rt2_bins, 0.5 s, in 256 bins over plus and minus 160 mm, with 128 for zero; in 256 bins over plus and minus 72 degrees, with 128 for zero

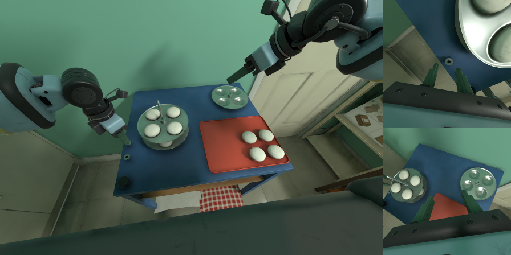R 556 -202 1034, 48 37 -80, 62 -79 0, 66. L 488 208 863, 0 0 -100, -70 -71 0, 40. Base. Camera 205 -10 1250, 60 -8 -79, -13 -99 0

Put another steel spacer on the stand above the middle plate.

0 128 128 128 128 128 128 102 130 122 105 128 128 128 162 128 128 128
